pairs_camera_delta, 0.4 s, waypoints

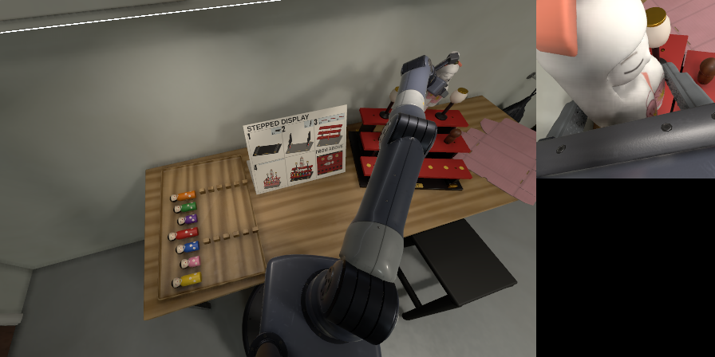R 634 -346 828, 76 -3 65, 46 74 -49, 83. Base. Head 6 57. Camera 825, 0 -54 -84

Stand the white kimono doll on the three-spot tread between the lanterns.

position x=-1 y=+0 z=-2 rotation rx=+0.0 ry=-0.3 rz=-0.4 grip=-9 | base forward=+0 left=+0 turn_left=+0.0
